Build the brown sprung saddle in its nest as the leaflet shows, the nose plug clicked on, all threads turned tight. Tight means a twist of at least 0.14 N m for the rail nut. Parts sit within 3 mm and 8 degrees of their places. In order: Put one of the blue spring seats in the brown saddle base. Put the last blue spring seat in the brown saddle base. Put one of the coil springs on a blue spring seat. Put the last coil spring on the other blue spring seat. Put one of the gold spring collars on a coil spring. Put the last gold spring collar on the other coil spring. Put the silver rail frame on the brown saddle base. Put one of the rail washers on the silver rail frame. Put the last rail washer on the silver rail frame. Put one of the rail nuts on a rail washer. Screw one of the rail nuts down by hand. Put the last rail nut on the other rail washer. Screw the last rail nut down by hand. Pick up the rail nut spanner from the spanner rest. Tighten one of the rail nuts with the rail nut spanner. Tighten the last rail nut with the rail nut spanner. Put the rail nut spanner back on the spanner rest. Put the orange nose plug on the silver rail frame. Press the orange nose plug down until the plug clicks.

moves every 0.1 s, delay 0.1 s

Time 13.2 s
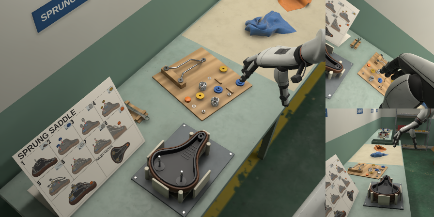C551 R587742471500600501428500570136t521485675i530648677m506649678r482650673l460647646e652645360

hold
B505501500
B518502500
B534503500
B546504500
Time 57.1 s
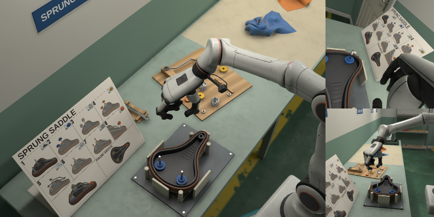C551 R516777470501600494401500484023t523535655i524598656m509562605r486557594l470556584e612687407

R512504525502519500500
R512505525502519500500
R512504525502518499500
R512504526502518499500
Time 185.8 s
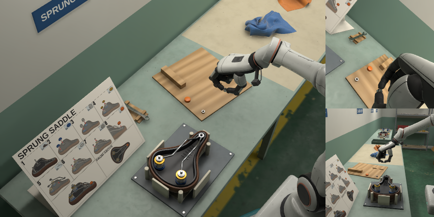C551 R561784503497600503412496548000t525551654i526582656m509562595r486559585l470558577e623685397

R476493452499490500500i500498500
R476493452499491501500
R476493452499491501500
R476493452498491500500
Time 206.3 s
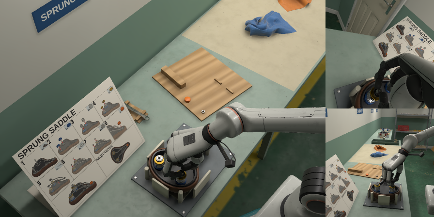C551 R516784416496600500400496499000t513556654i535577656m509563606r487558595l470557585e643688386

Rt508500498i495500498
Rt509501498i495500498
Rt509502498i495499498
Rt507503499i496498499
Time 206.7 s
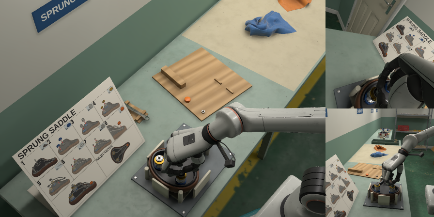C551 R516784416496600500400496499000t522552654i529581656m509563606r487558595l470557585e643688386

Rt506503499
Rt503499500i499502500
Rt502496500i499505500
Rt500496500
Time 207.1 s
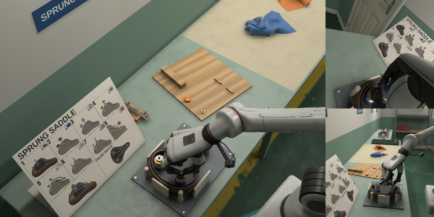C551 R516784416496600500400496499000t526551654i526582656m509563606r487558595l470557585e643688386

Rt495497500i504503500
Rt489502500i510498500
Rt486506500i513494500
Rt489507500i508493500
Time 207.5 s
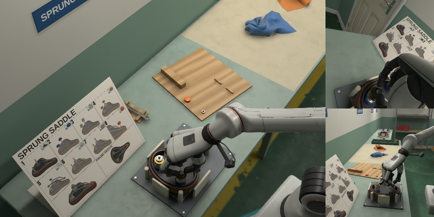C551 R516784416496600500400496499002t515550654i536583656m509563606r487558595l470557585e643688386

Rt496506499i503494499
Rt502506500i498495499
Rt505506499i497495498
Rt505504500i497496499
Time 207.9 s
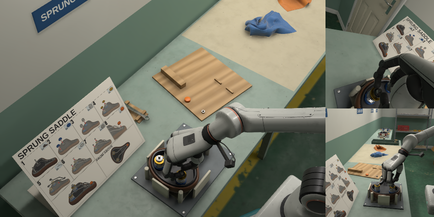C551 R516784416496600500400496499000t512557654i537576655m509563606r487558595l470557585e643688386

Rt504502499i497498499
Rt505501499i497500499
Rt506500499i496500499
Rt508500499i496500499
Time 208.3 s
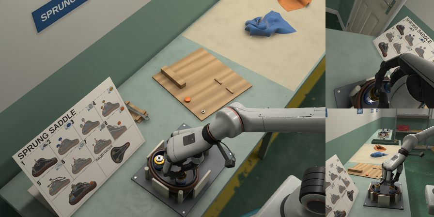C551 R516784416496600500400496499000t514556654i535577656m509563606r487558595l470557585e643688386

Rt509501498i495500498
Rt509502498i495499498
Rt508503498i495498499
Rt506503498
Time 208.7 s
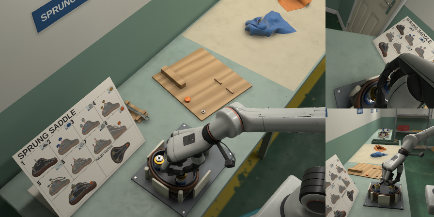C551 R516784416496600500400496499000t523552654i528581656m509563606r487558595l470557585e643688386

Rt504499500i498501500
Rt502497500i499504500
Rt501495500i499505500
Rt497497500i502504500
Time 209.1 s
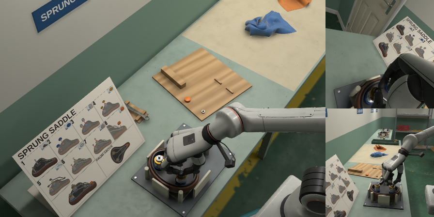C551 R516784416496600500400496499004t526549654i526584656m509563606r487558595l470557585e643688386

Rt491500500i508500500
Rt487505500i512496500
Rt488507500i511493500
Rt493507499i505494499
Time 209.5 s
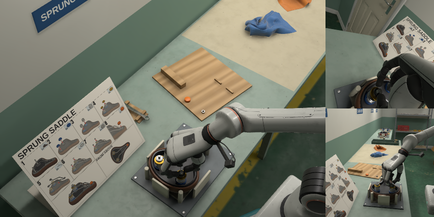C551 R516784416496600500400496499001t515551654i536583656m509563606r487558595l470557585e643688386

Rt500506499i500494499
Rt504506499i497494499
Rt505505500i496495499
Rt504502500i497498499
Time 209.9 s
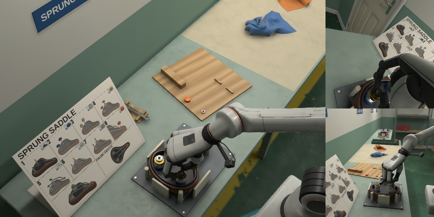C551 R516784416496600500400496499000t512558654i537575656m509563606r487558595l470557585e643688386

Rt505501499i497499499
Rt506500499i497500499
Rt507500499i496500499
Rt508501498i495500498
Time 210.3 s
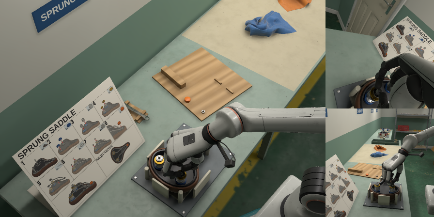C551 R516784416496600500400496499000t515555654i534578657m509563606r487558595l470557585e643688386

Rt509501498i495499498
Rt509502498i495499498
Rt507503499i496498499
Rt505503499
